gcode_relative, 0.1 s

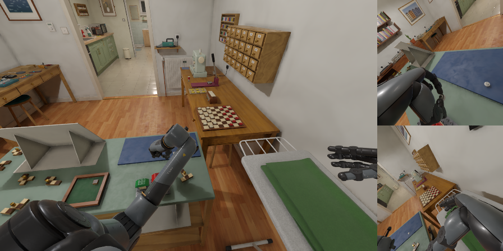R 506 -163 396, -3 88 -47, 96 -11 -25, 96, tips 17 -13 122, 29 106 123, 6 107 125, -18 107 121. L 487 401 119, 2 0 -100, 11 -99 0, 3, tips 17 -32 107, 25 -57 109, 6 -45 63, -13 -42 57. Camera 126 43 684, 69 39 -60, 49 -87 0

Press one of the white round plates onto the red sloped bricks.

T2 G91 G1 X-17.8 Y-7.2 Z-1.6 A0.0 B0.2 C1.8 S0.0
